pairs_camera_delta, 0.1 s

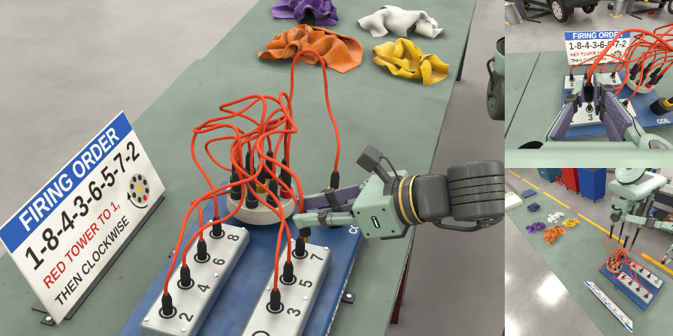R 82 67 1000, -79 16 59, 45 -51 73, 15. Base. Camera 911, 0 -82 -57

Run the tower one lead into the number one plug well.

position x=-18 y=+64 z=+5 rotation rx=+1.5 ry=-5.6 rz=+1.0 grip=-15
